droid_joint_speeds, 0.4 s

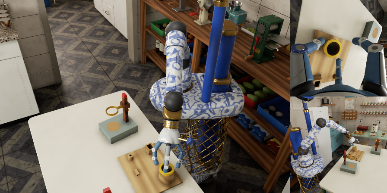R joints -68 34 11 90 -16 23 72, 220 627 99, 14 54 -83, 94 19 29, 79, tips 0 -49 147, 41 24 147, -41 24 146. Torso joints 516. Base. Camera 355 1331 995, -6 -79 -62, -100 8 0

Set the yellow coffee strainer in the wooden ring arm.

[-0.02, 0.09, -0.02, -0.07, -0.01, -0.03, 0.00, 0.43, 0.000, -0.002, 0.001, 0.004, 0.003, 0.000, -0.007, 0.003, 0.000, 0.000, 0.000, 0.000, 0.000]
